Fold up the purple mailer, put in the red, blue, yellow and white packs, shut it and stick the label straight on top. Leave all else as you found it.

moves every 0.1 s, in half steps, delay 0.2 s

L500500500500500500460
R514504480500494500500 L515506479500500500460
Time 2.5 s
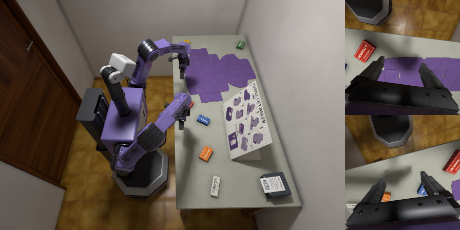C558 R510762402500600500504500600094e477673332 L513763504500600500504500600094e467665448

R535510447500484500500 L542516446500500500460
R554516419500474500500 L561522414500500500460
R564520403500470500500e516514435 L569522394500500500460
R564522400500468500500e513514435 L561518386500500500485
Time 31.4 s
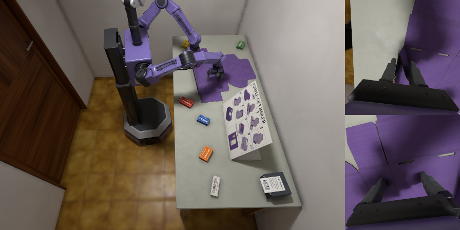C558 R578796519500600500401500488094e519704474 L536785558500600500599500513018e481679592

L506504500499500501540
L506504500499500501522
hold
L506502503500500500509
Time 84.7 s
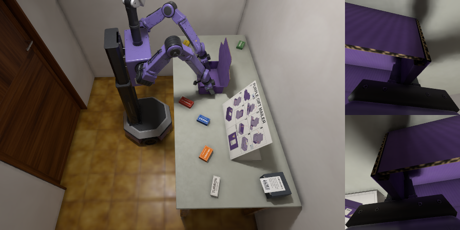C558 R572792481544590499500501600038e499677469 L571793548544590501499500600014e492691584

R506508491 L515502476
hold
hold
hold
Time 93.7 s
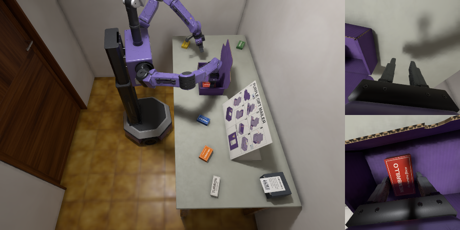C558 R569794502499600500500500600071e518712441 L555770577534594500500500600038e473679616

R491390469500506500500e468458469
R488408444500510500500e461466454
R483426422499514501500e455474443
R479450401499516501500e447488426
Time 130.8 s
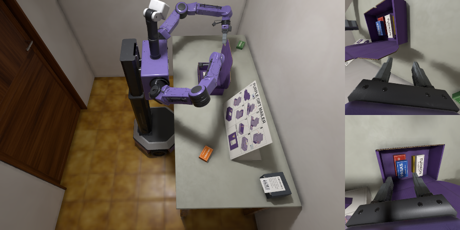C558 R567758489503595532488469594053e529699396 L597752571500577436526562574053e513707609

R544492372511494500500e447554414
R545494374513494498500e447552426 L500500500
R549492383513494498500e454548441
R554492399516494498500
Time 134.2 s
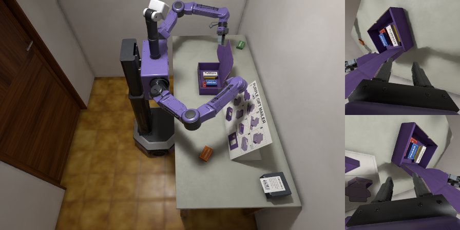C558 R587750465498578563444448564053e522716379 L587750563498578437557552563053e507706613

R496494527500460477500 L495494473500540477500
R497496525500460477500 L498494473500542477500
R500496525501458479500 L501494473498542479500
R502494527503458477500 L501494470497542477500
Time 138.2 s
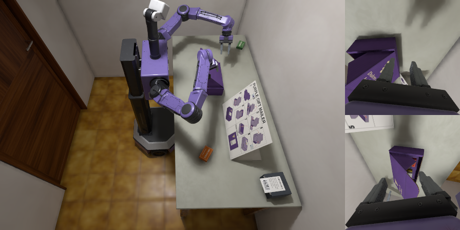C558 R556733480532590530408537488086e520700385 L599759546504591458598487483042e521709602

R482478544503546491500e495432562 L531558399514478505500
R481478543503546491500e491432567 L514556408509484503500
R479478544501546490500e484430574 L497554414506492500500
R479478544501546490500e476428580 L488552421
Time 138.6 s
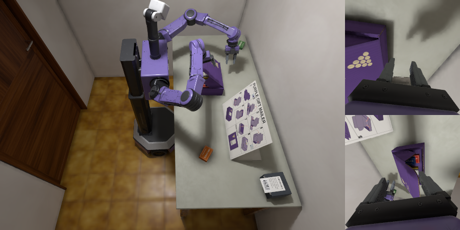C558 R552727488545588517411543516086e519687395 L606770527505595468600493498042e532709587

R481478546501546490500e470432582 L482550427
R484482548503540491500 L487534451
R488488555503532494500 L491518472
R494496567501522496500
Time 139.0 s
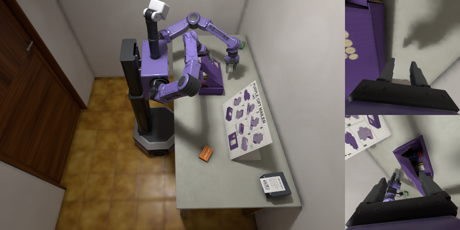C558 R549724496553585505421547539086e515676409 L604778515506595469600493499042e535711581

R501502574
R502504555
R503504528
R502500507
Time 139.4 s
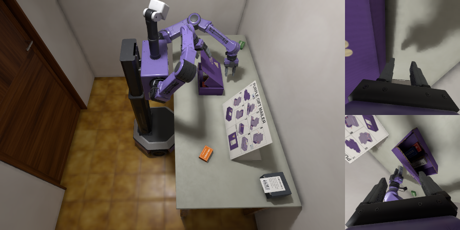C558 R548723506554584499426548547086e513670424 L604779514506595469600493499042e535711581

hold
L500500500
hold
hold
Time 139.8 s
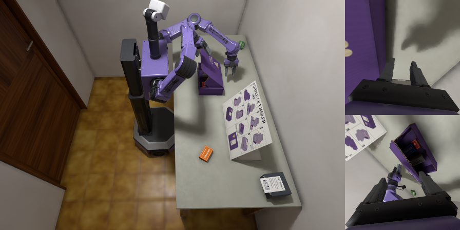C558 R548724508555584500426548547086e513670425 L604779513506595469600493499042e535711581

R516520501500502500500e518510504 L479510502
R528536502 L459516502
R531538502 L455516503
R524526504 L467510502
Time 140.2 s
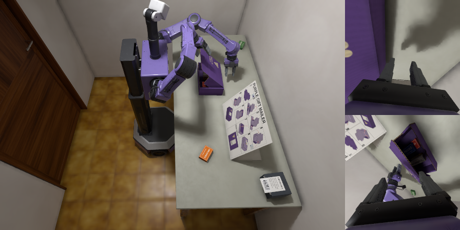C558 R551726508555584499427548548086e515672425 L601780514506595469600493499042e534710583

R516516501 L483502500
R513512498
hold
R510508498
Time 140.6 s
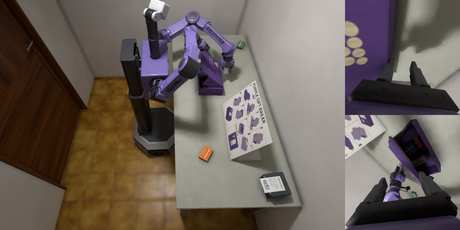C558 R554729509555584499426548548086e518673426 L597781514507595469600493499042e532709585

hold
hold
R508516500
R507526498499500499500
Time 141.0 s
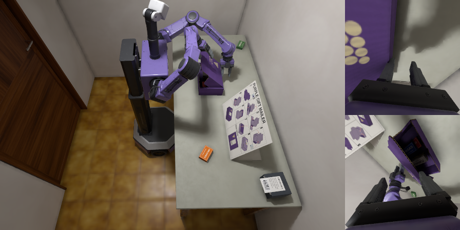C558 R554730509554584500426547548087e518673426 L597781514507595469600493499042e532709585

R504538501494494500500
R506546506490488502500e523516511
R506554508484480504500
R509558511482474504500
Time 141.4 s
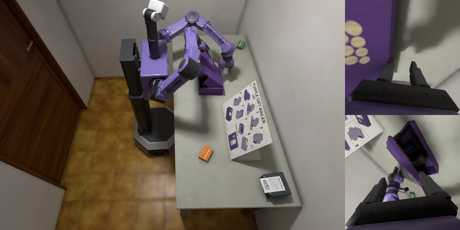C558 R552732509552586501424546545087e520674426 L597781514507595469600492499041e533709585

R509560514479468505500
R509560517477464503500
R506562517477462503500e538534524
R506562517480462503500e541538521
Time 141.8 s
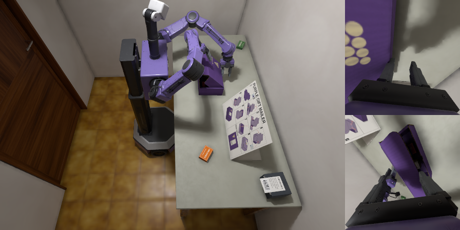C558 R551742512546589500414544524087e525679429 L597781514507595469600493499042e532709585

R506546511486474503500
R506524506494486500500
R504508501 L497504500
hold
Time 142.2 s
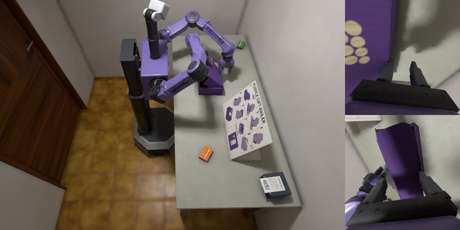C558 R552750514543590499410543505086e531684432 L597781514506595469600493499042e532709585

hold
R513526501497496506500
R520550503496494516500
R527566501497494520500e540550502
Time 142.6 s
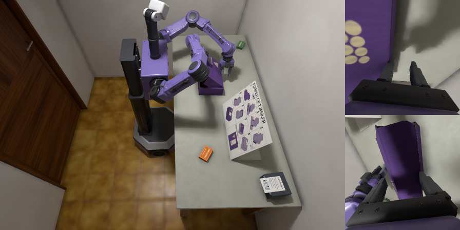C558 R552751514543590500410543505087e531685432 L597781514507595469600493499042e532709585

R528564500497496517486e538550501
R525558500499498507500
R521554498499500496482
R508552500500500486500
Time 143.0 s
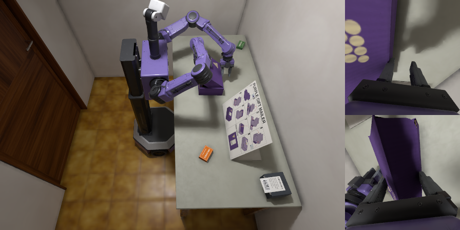C558 R556761514533594499406533501073e537692432 L597781514507595469600493499042e532709585

R496548499500500483507
R482536499
R473526499500500494520
R472532500e503508511
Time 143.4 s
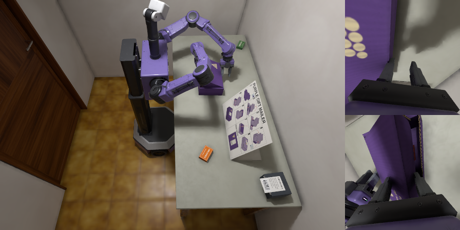C558 R556769514541591499409541501066e538693435 L597781514507595469600493499042e532709585

R477540500e509516514
R480556500
R479568499
R487574499
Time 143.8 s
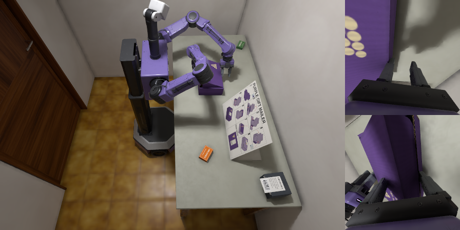C558 R554772514544590500410544502086e538693437 L597781514506595469600493499042e533709585

R500560500
R503526500
hold
hold
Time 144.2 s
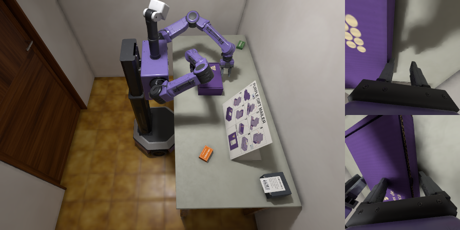C558 R552781514542591500409542501086e540696439 L597781514506595469600493499042e532709585

R497508500
hold
hold
R499478499e500498489 L514482500
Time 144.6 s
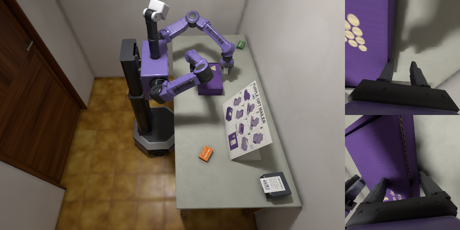C558 R552782514543590500410543501086e540696439 L597781514506595469600493499042e532709585

R499448496e493484479 L530460501
R504420487e484470462 L531436508503500503500
R511410472500500500488e478464451 L521422518507500504466
R516414452499500499500e475468434 L505416538513500507500
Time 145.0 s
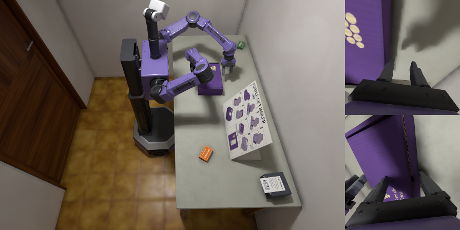C558 R552773513541591500409541501085e538694436 L601774515505595470600494499042e533708583

R526422433497500497500e475474420 L489420557517500511500
R534434410496502496500e475486403 L469436584524500515500
R541446395497502494500e473496390 L456452600530498518500
R544454383496502493500e469506383 L463472578524498515500
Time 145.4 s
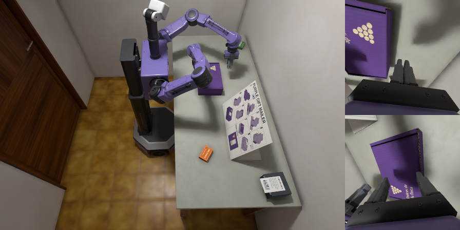C558 R557760501543590499410543501073e534689423 L598761525499598480600500499007e530702583

R545458379496502493500e463514380 L479486544
R548460376496502493500e457524383
R549460375496502493500e452530389
R548460376496502493500e449538395
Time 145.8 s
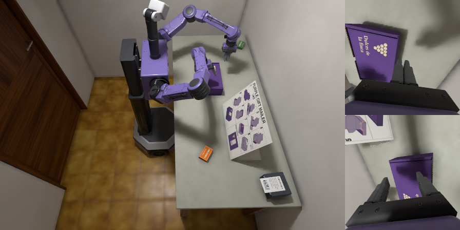C558 R563753483546589497411546501073e528691402 L595759533495599488600505500007e527699585

R548460376496502493500
R548460376496502493500
R548460376496502493500
R548460376496502493500
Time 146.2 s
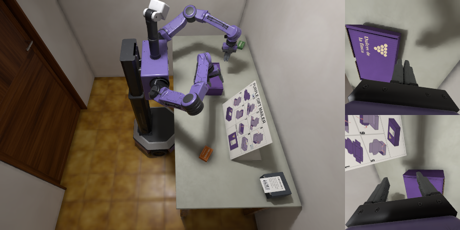C558 R571746462549587496413549500073e519699385 L595759533494599489600506500007e528699585

R548460376496502493500e447554437
R546460375494502492500e450556445
R548460374494502492500
R549464375496502493500
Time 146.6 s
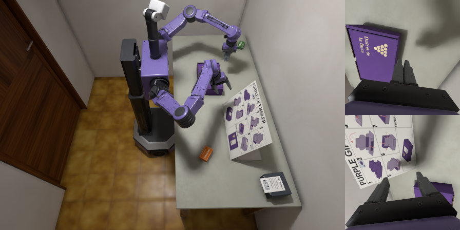C558 R579739441553585494415553500073e509707373 L595759533494599489600506500007e528699585

R549466375496504493500
R549474375496504493500
R551478373496502490500
R551484373496502490500
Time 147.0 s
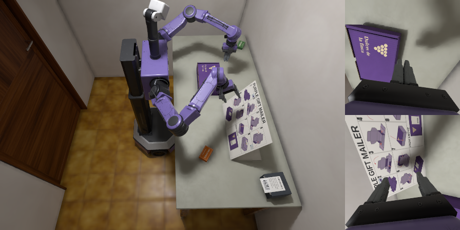C558 R588734420556582492417556500073e502715367 L595759533494599489600506500007e528699585

R551488371496502490500
R552490372496502490500
R552492372494502492500
R552492372493502490500
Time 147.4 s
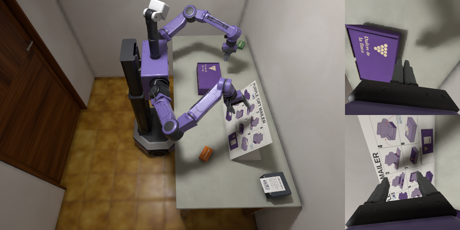C558 R597731398560579490420560499073e497720364 L595759533494599489600506500007e528699585

R552492372494502489500
R552492372496502490500
R552492372496502490500
R551492373496504490500
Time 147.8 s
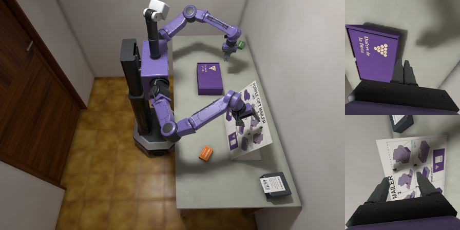C558 R605730376564576487423564498073e496722364 L595759533494599489600506500007e528699585

R549494375494504489500
R545502376494502489500
R537512379493502487500e516504504
R525528382494502486500e507516498
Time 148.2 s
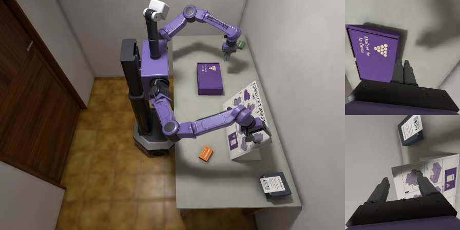C558 R615730352568572484427569497073e499721365 L595759533494599489600506500007e528699585

R514544388494504486500
R503562391493504485500
R494574397493504485500
R489584400491502483500
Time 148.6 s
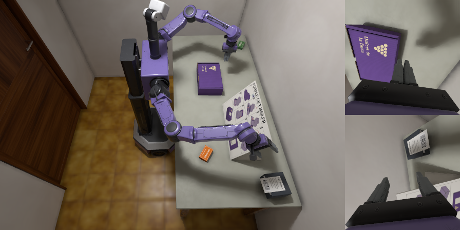C558 R617738333573565481433574496073e499724364 L595759533494599489600506500007e528698585

R485588401493502482500
R482590401494502483500
R485584407494504483500
R489558434
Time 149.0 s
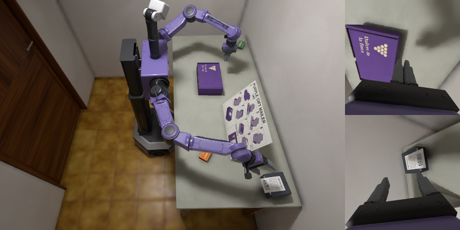C558 R614753316579558478440580494073e495729363 L595759533494599489600506500007e528698585

R494530466
hold
L499500501
hold
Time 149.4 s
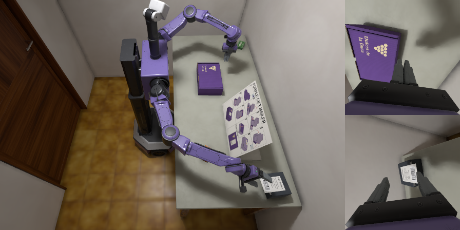C558 R613758310581554476443582493073e495730362 L595759533494599489600506500007e528698585

hold
hold
hold
hold
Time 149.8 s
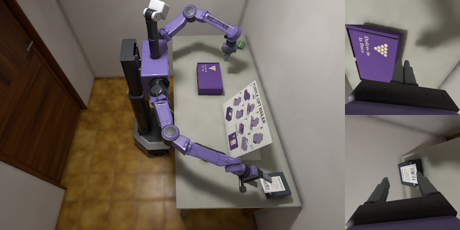C558 R613758310581554476443582493073e495730362 L595759533494599489600506500007e528698585

hold
R514536505500500500477
R531570508500502500500
R543586511
R545580508
R543560508
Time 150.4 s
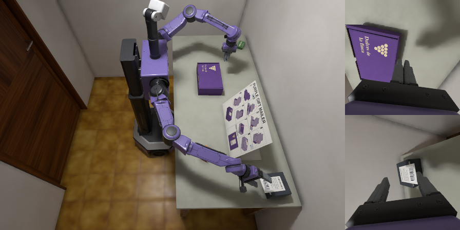C558 R616765311581554476443582493073e499731364 L595759533494599489600506500007e528698585

R537542505499502499489
R521520504
R506504500
hold
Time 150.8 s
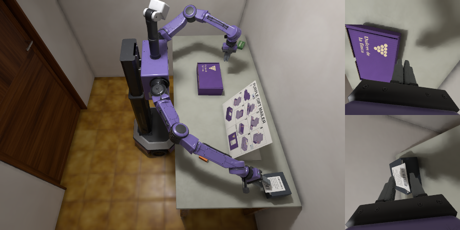C558 R624775312581554475443582493039e508732367 L595759533494599489600506500007e528698585

R496496499
hold
R500500500499500501487
hold
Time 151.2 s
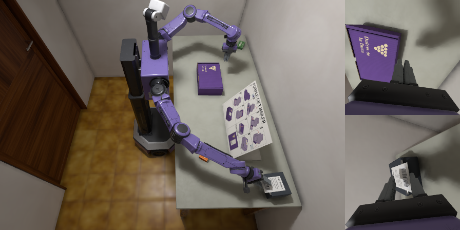C558 R624775312581553475443582494039e507732367 L595759533494599489600506500007e528698585

R504498501500498500500
hold
hold
hold
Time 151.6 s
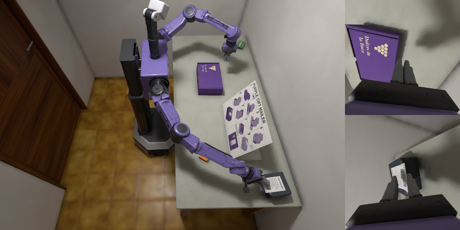C558 R623775312580554475443582493026e507732367 L595759533494599489600506500007e528698585

hold
hold
R499500501500500500474
hold
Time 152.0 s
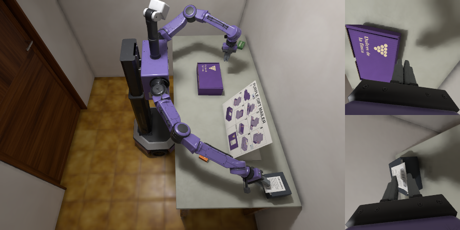C558 R624775312580554475443582493026e508732367 L595759533494599489600506500007e528698585

hold
hold
hold
hold
